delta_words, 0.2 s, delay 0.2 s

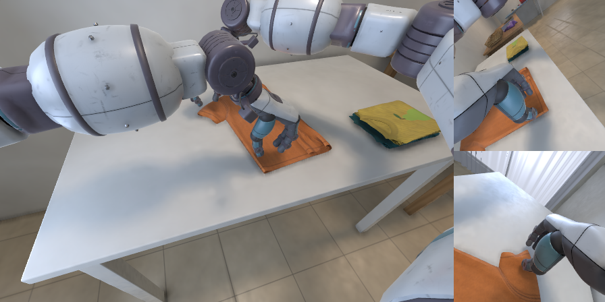R -67 352 589, 0 100 -1, -93 0 -36, 37, tips 21 29 153, 30 86 155, 6 87 155. L 112 353 354, 0 100 1, -93 0 -35, 37, tips 21 -29 153, 30 -86 154, 6 -87 154. Base. Head -30 46. Camera 1222, 0 72 70, 100 0 0

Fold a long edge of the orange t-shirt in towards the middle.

R right 6 down 18 away 10 tipnear 1 tipleft 1 close 1t500500500i500500500m500500499 L right 4 down 19 close 1t500501500i500499500m500500500
